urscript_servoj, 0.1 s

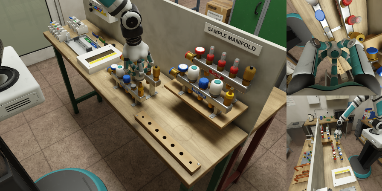R joints 17 23 116 9 33 52, 546 -125 209, 16 5 -99, 23 -97 -1, 34, tips 0 -24 145, 24 -7 145, 14 21 146, -15 22 146, -24 -8 146. Torso joints 842. Base. Camera 93 -744 768, 45 59 -68, 78 -62 -2
servoj([0.2986, 0.4002, 2.0309, 0.1645, 0.5797, 0.9108])
rq_move(199)
set_thumb([0.000, -0.024, 0.145])
set_index([0.024, -0.007, 0.145])
set_middle([0.014, 0.021, 0.146])
set_ring([-0.015, 0.022, 0.146])
set_little([-0.024, -0.008, 0.146])
set_torso([0.842])
set_base([0.000, 0.000, 0.0000])

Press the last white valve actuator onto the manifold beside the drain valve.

servoj([0.2203, 0.4214, 2.0617, 0.1575, 0.5272, 0.9967])
rq_move(224)
set_thumb([0.000, 0.001, 0.130])
set_index([-0.009, 0.002, 0.123])
set_middle([-0.006, -0.009, 0.122])
set_ring([0.006, -0.008, 0.122])
set_little([0.010, 0.005, 0.121])
set_base([0.000, 0.000, 0.0001])
